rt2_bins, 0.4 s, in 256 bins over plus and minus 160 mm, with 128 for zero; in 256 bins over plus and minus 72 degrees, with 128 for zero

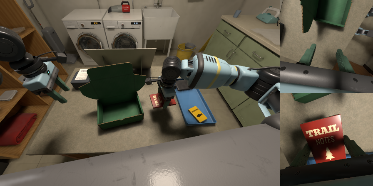R 447 -191 115, 0 0 -100, 100 0 0, 85. L 455 241 247, -1 -14 -99, -100 -8 2, 54. Base. Head -10 52. Camera 151 -14 576, 61 -11 -78, -18 -98 0

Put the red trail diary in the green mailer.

0 130 205 130 128 128 131 73 128 128 128 128 128 128 130 128 128 128 128 128
